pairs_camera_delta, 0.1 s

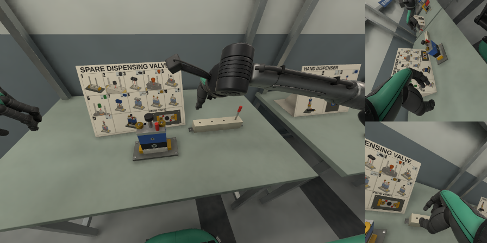R 55 -65 417, -17 53 83, 19 -81 55, 10, tips 15 29 124, 16 64 126, 7 43 73, -10 39 64, -22 40 58. L -401 15 297, -17 52 84, -87 32 -37, 39, tips 16 -20 124, 24 -74 126, 6 -74 125, -10 -40 66, -22 -39 59. Base. Head -8 35. Camera 453, 2 -72 -69

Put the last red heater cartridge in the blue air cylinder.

R: position x=+50 y=-14 z=+18 rotation rx=-0.1 ry=+2.5 rz=-1.3 grip=+1 thumb thumb_x=+0 thumb_y=+0 thumb_z=+0 index index_x=+0 index_y=-1 index_z=+0 middle middle_x=+0 middle_y=+0 middle_z=+1 ring ring_x=+0 ring_y=+1 ring_z=+2 little little_x=+0 little_y=+0 little_z=+0 | L: position x=+0 y=+0 z=+0 rotation rx=+0.0 ry=+0.0 rz=+0.0 grip=-1 middle middle_x=+0 middle_y=+0 middle_z=+0 little little_x=+0 little_y=+1 little_z=+0 | base forward=+0 left=+0 turn_left=+0.0
